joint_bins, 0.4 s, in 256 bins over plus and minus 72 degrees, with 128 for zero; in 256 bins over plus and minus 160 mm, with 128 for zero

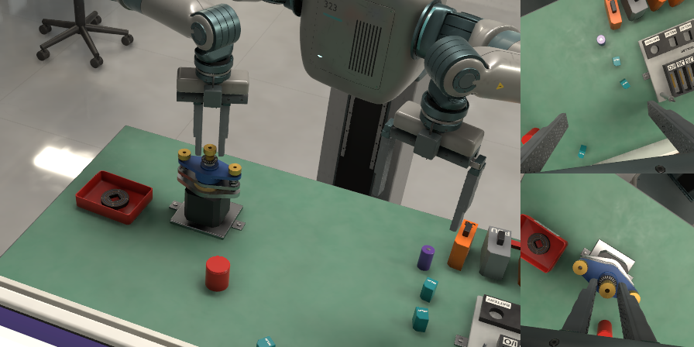R joints 104 22 -89 99 -77 94 -140, 579 -52 177, 0 0 -100, -60 80 0, 32. L joints 119 54 -98 96 108 -103 42, 582 371 265, 0 0 -100, 0 100 0, 128. Torso joints 614. Camera 1545 633 1051, -68 -40 -62, -56 83 8

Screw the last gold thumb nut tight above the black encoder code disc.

126 128 130 128 126 130 104 65 128 128 128 128 128 128 128 255 128
